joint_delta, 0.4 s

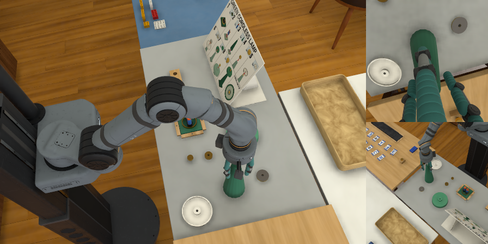R joints 32 -25 42 95 -13 50 -136, 590 -132 185, -1 0 -100, 90 44 -1, 60. Torso joints 863. Camera 420 -563 1244, 2 53 -85, 98 -19 -10

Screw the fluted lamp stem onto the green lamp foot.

R501498511505507479507475
